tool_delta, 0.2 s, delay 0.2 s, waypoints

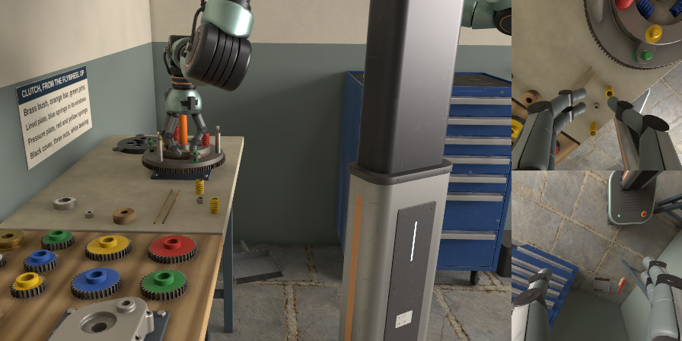R 406 228 1468, 0 100 0, -88 0 -47, 126, tips 0 -75 146, 12 74 147, -12 74 147. L -174 335 1143, -4 100 -3, 80 5 60, 30, tips 0 24 145, 12 -23 146, -12 -22 146. Base. Camera 455, 0 32 95, 100 -1 0

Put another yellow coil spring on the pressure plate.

R500500500500500500500t500500500i500500500m500500500 L389498544499501513499t500500500i500500500m500500500 B500500500
